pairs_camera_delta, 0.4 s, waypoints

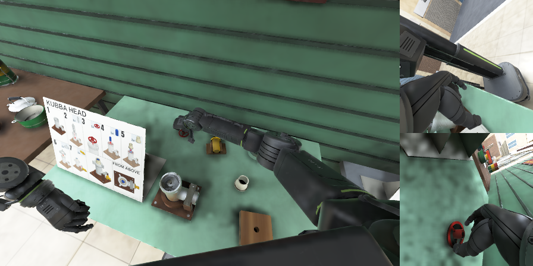R -83 -13 780, 12 30 95, -94 -26 20, 28, tips 13 10 105, 13 65 105, 5 37 63, -8 34 55, -18 33 50. L -323 231 446, 25 42 87, -65 -60 47, 41, tips 12 -3 104, 13 -75 105, 5 -37 62, -8 -34 55, -18 -33 50. Base. Head -8 52. Camera 628, 0 -62 -79

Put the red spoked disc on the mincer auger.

R: position x=+0 y=+2 z=+3 rotation rx=+0.1 ry=+0.0 rz=+0.0 grip=-9 thumb thumb_x=+0 thumb_y=+6 thumb_z=+0 index index_x=+0 index_y=-7 index_z=+0 middle middle_x=-1 middle_y=+0 middle_z=+0 ring ring_x=+0 ring_y=+0 ring_z=+0 little little_x=+0 little_y=+0 little_z=+0 | L: position x=+0 y=+0 z=+0 rotation rx=+0.0 ry=-0.1 rz=+0.0 grip=+1 thumb thumb_x=+1 thumb_y=+0 thumb_z=+0 index index_x=+0 index_y=+0 index_z=+0 middle middle_x=+0 middle_y=+0 middle_z=-1 ring ring_x=+0 ring_y=+0 ring_z=+0 little little_x=+0 little_y=+0 little_z=+0 | base forward=+0 left=+0 turn_left=+0.0
